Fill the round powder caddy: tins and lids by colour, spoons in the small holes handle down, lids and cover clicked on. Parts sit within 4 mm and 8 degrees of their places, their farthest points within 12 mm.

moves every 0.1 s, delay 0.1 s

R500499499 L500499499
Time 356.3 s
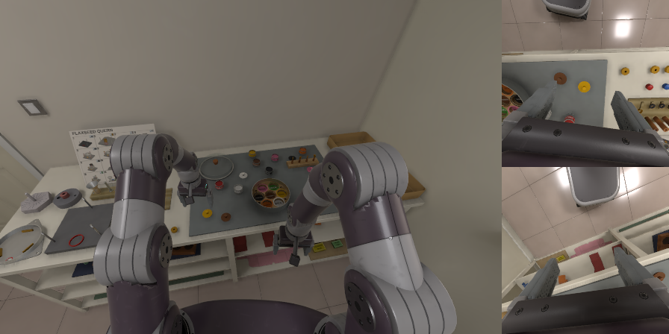C545 R541676321500600499400500505094e545554296 L453670366500600499400500504094e456564317 E502544

B502498501
B508494503
B517489507
B526483510
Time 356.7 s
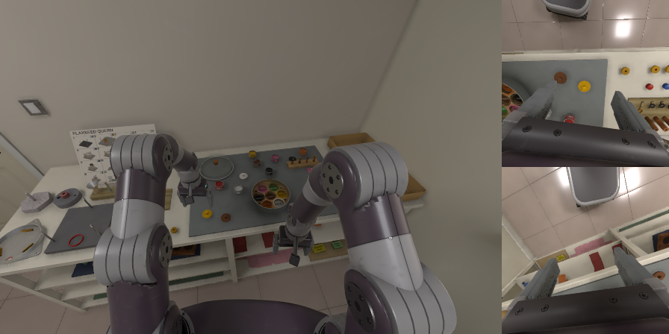C544 R541676322500600500400501505094e545554296 L453670367500600500400500504094e456564318 E502544

B534477513
B541472516
B547469519
B552466521
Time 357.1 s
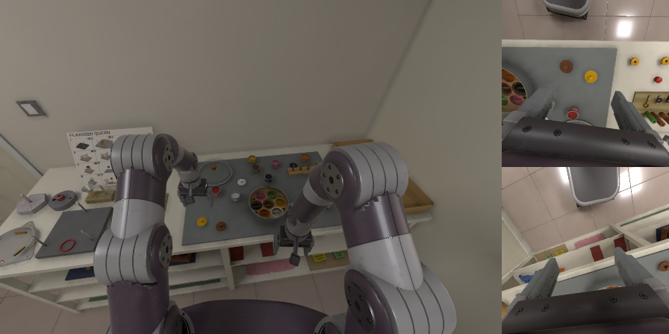C544 R541676321500600500400500505094e544554294 L453670367500600499400500504094e455564316 E502544

B556464522
B558462523
R501500500 B558461523
B557462523
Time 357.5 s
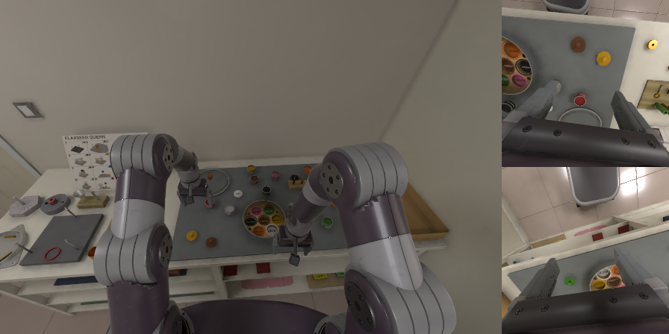C545 R540676321500600499400500505094e543554293 L453670366500600499400500504094e454564315 E502544

B556463522
B553465521
B548468519
B542472517
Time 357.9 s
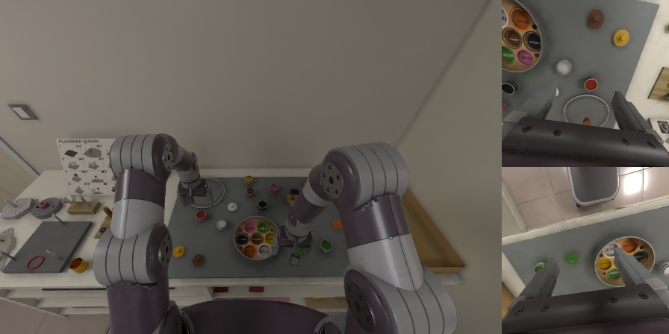C545 R540677321500600499400500505094e543554293 L453670366500600499400500504094e454563314 E502544

B536476514
B529481511
B520487508
B511493505
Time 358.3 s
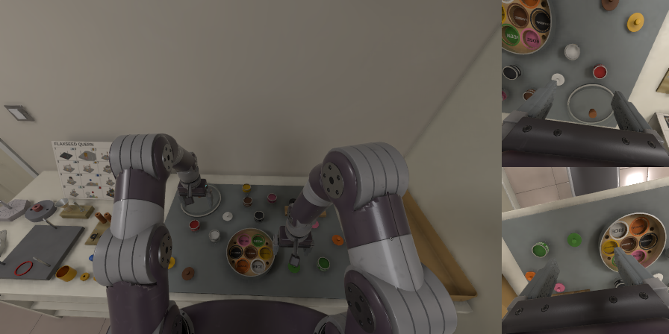C545 R540677320500600499400500505094e543554293 L453670365500600499400500504094e454563315 E502544

hold
hold
L499499498
hold
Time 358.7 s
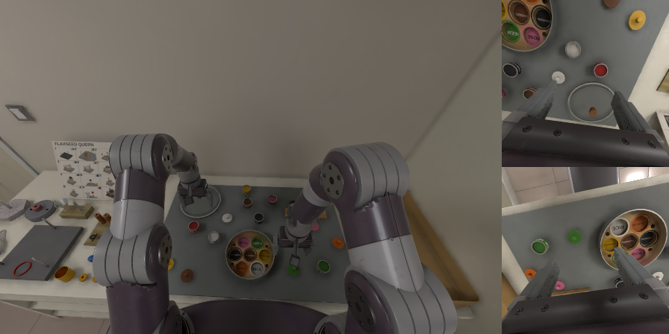C545 R541676321500600500400500505094e545554296 L453670366500600499400500504094e456563317 E502544

hold
hold
hold
hold
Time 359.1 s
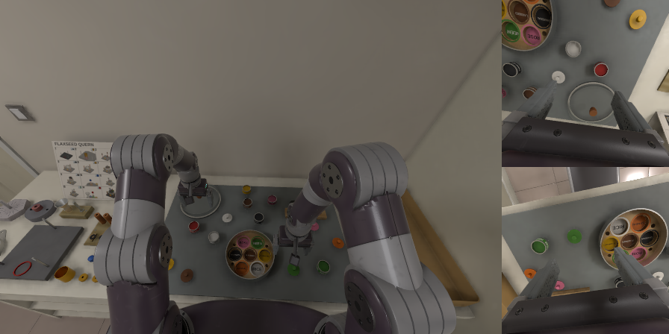C545 R540676321500600499400500505094e545554296 L453670366500600499400500504094e456564317 E502544

L500499498
R500503499e500505501 L500503499e500505501
R500511500e500512501 L500511500e500512501
R501519500e500519502 L501519500e500519501
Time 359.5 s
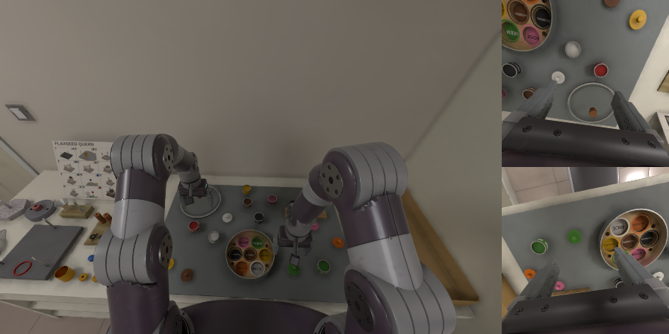C545 R540677321500600499400500505094e545553296 L453670366500600499400500504094e456563317 E502544

R501525499e499524504 L501524499e500524502
R500526498e499525504 L500525499e500525502
R500523498e500523501 L500523499e500523501
R500520499e500521499 L500520498e500522500
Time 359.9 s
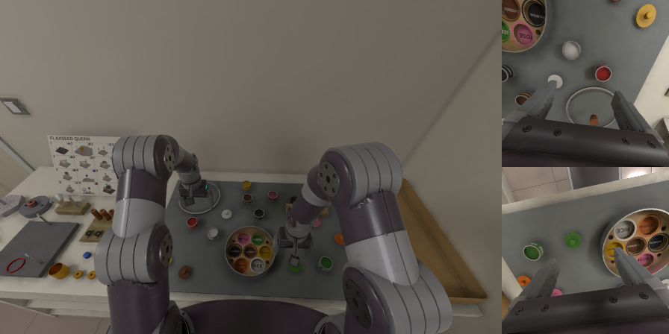C545 R540678321500600499400500505094e544554297 L453672366500600499400500504094e456563318 E502544

R500520499e500521500 L500520498e500522500
R500520499e500522500 L500520499e500522500
R500516500e501519496 L501516500e500520499
R501508500e501511495 L501507499e500512498
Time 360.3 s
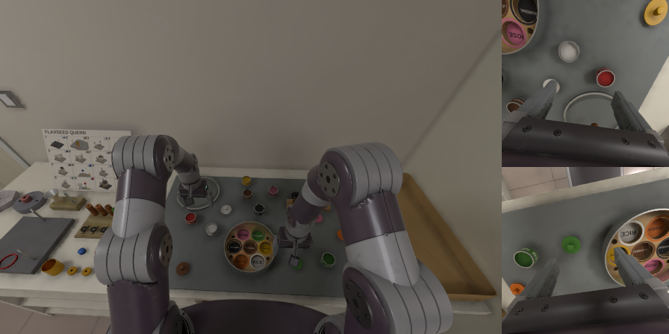C545 R540678321500600499400500505094e544554297 L453672366500600499400500504094e456563318 E502544

R501501498
hold
hold
L500500500
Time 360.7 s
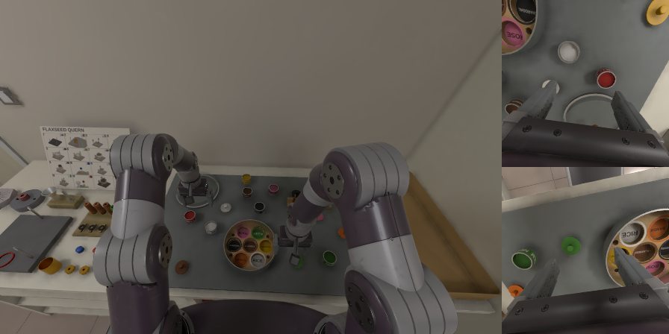C545 R540676321500600499400500505094e545554296 L453670366500600499400500504094e456563317 E502544

R500500500
E498512
E494531
E492546
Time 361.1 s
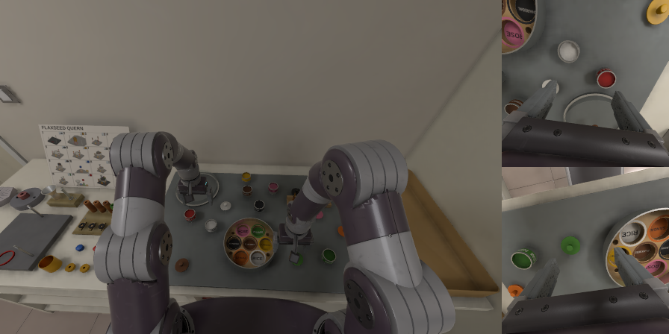C546 R540676321500600499400500505094e544553296 L453669366500600499400500504094e455563317 E502545

E492544
hold
hold
hold
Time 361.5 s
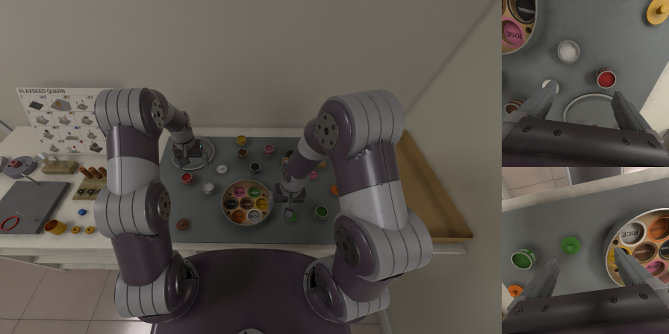C555 R537672324500600499400500502094e542550299 L448666367500600499400500501094e453559317 E500554

hold
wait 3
R506500510501501500474 L509502506501499500474
R511500523502503500500 L518505513502498500500
R517501536504504500500 L528508521503497500500
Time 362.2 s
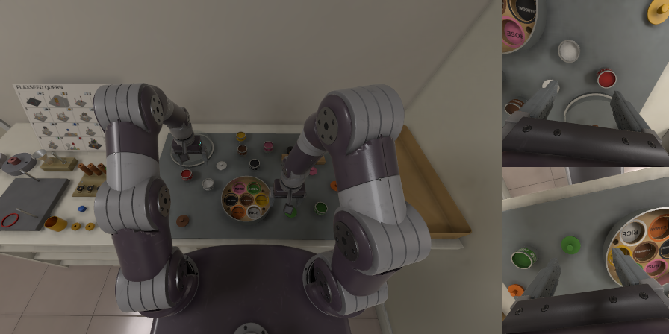C556 R538672326500600500400500502073e543550300 L450666368500600500400500500076e454560318 E500555

R521500545505505500500 L535509527504496500500
R523500548505506500500 L538509529504496500500
R523500549505506499500 L538509529505496500500
R523500549506506499500 L539509529505496500500
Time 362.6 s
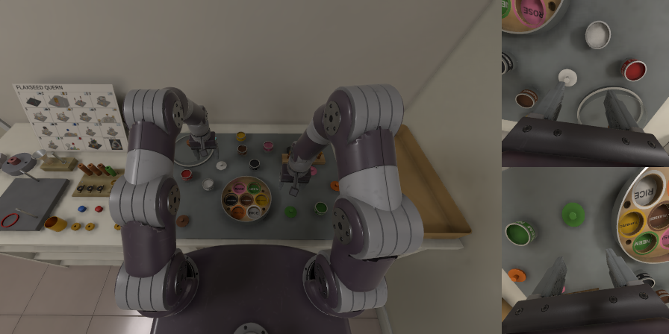C556 R546673343500600505400500509068e548554307 L463670378500600504400500495068e461566323 E500555

R523500549506505499500 L539509529505496500500
R523500549505505499500 L538509529505496500500
R522500549505506499500 L537509529505496500500
R522500549506506498500 L538509529505496500500
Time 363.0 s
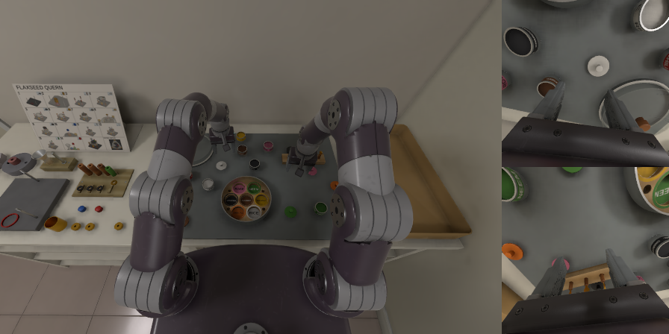C556 R556673364502599512401500517068e553560315 L479674390498600510401499489068e470577329 E500555

R522500550506506498500 L537510528505496500500
R522500549506506499500 L530511523504497500500
R522500549506506499500 L522511517504498500500
R522499549506505498500 L511507509
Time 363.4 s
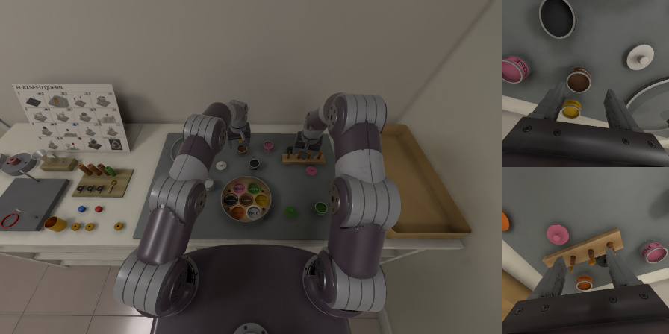C556 R565674385505598518403500525068e557570323 L493679402497599515401499484068e478591332 E500555

R521500549506505498500 L503502503
R520503549506506498500
R520507547505506498500
R516513536505505498500
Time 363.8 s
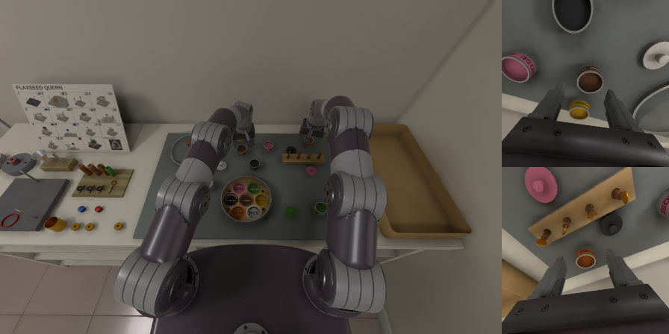C556 R575675406508597524406500533068e561585331 L496681404497598517402500483068e480596333 E500555

R511517524504504498500
R504511511503502499500
R500503503
hold
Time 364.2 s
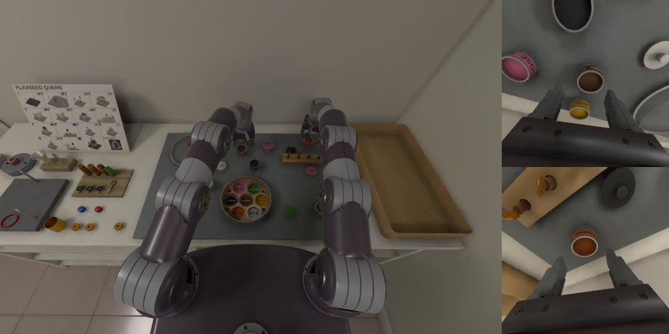C556 R581681417512595527408500538068e563603335 L496681404497598517401500483068e480596333 E500555

hold
hold
hold
L499498498
R498498497 L499498497
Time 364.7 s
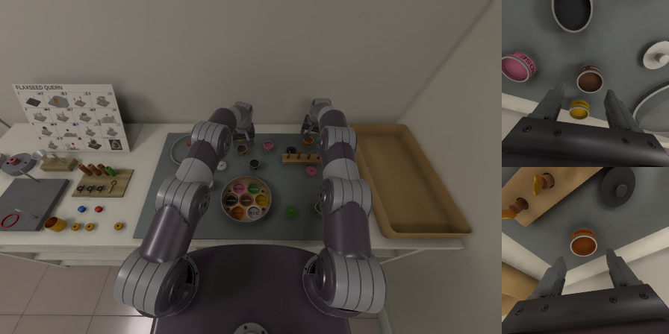C556 R581681417512595528408500538068e563603336 L496681404497598517401500483068e480596333 E500555

hold
hold
hold
L497505495
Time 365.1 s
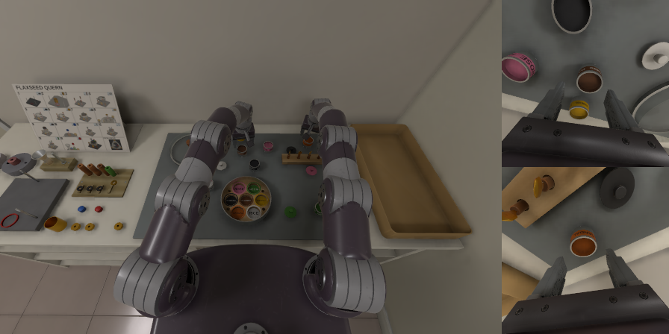C556 R580681417512595528408500538068e563602336 L496681404497598517401500483068e480595333 E500555

L495511492
L496516493
L498516496
L499514497
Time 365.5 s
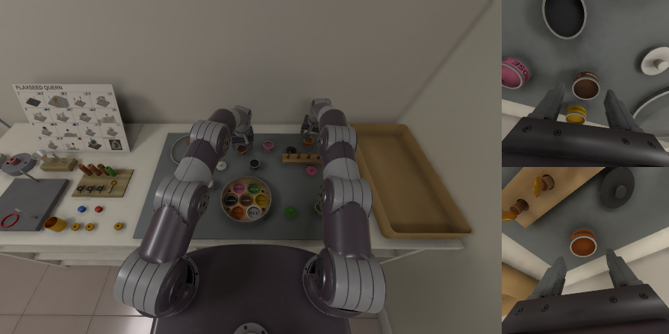C556 R580681417512595528408500538068e563602336 L495685402497598517402500483068e480595333 E500555

L499509499
hold
L499500499
hold
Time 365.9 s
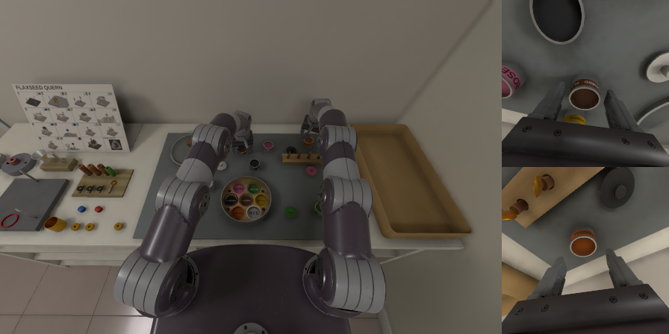C556 R580681417512595528408500538068e563602336 L495690402497598517402500483068e480598333 E500555

hold
L500499499500499500460
L500499499500499500460
L499499498500500500460
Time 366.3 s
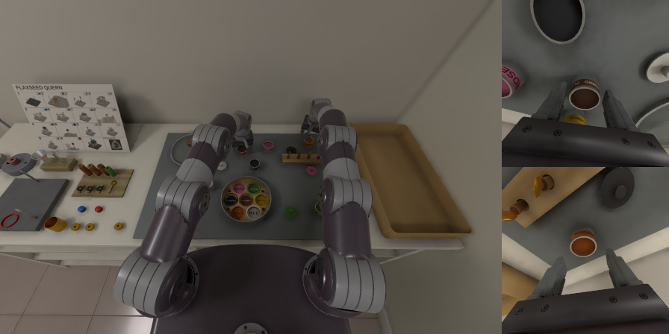C556 R580681417512595528408500538068e563602336 L495690402496598517402500482048e480599333 E500555

L499499498500500500490
L499497498500500500490
L499488498500500500490
L500476495
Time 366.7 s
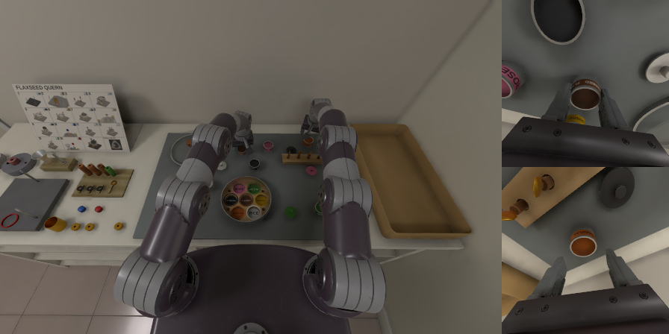C556 R580681417512595528408500538068e563602336 L495689401496598517402499482047e480598333 E500555

L501467484
L502465472500499500500
L502474460
L503485452499498500500
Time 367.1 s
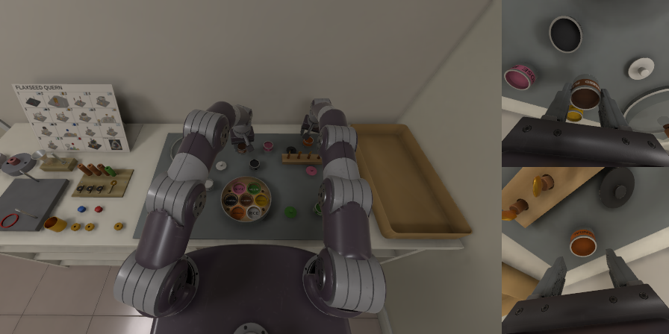C556 R580681417512595528408500538068e563602335 L496677394496598518402500481047e480584329 E500555

L503494449
L503498449
L503499448499499500500
L503499447499498500500
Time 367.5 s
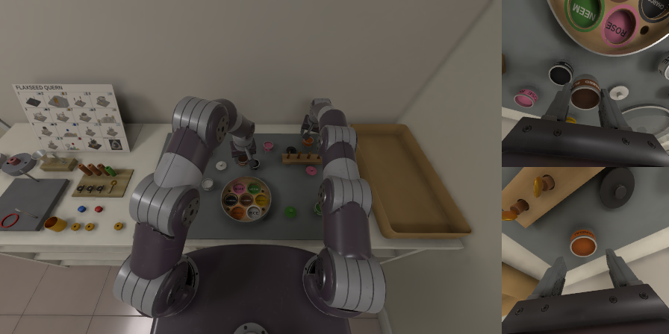C556 R580681417512595528408500538068e563602336 L497675373496598518402500480047e481568319 E500555

L503499447
L503500448499499500500
L504501448
L504501450499499500500
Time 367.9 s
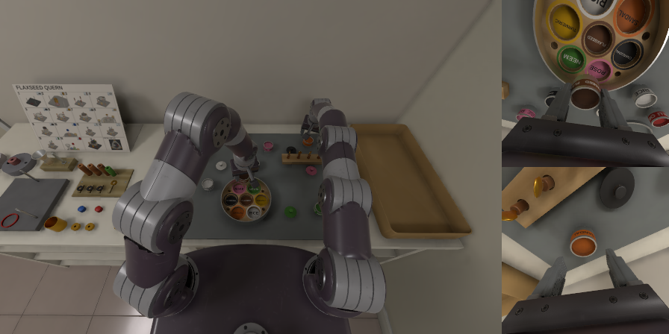C556 R580681417512595528408500538068e563602336 L498674352496598517403500478047e483560309 E500555

L503502456
L502503465500499499500
L500502480
L499500492499499500500
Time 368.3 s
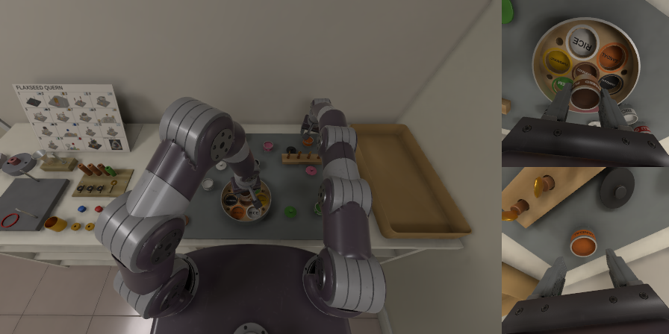C556 R580681417512595528408500538068e563602336 L500675336496598518403500477047e485556301 E500555

L499500498
hold
hold
hold
